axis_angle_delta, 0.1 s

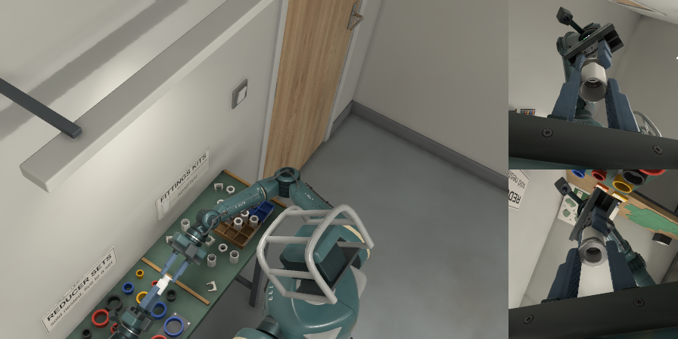R 442 98 217, 1 94 -35, -78 -21 -59, 30. L 444 154 198, -1 -94 34, 9 33 94, 29. Base. Camera -111 683 1764, 29 -55 -78, -83 -55 8

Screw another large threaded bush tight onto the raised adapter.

right position: -0.1 0.3 -0.1; rotation: 0.02 0.93 -0.36 19.9; gripper: 2.5
left position: -0.1 -0.4 0.1; rotation: -0.02 -0.94 0.34 20.9; gripper: 2.4
base: 0.0 0.0 0.0
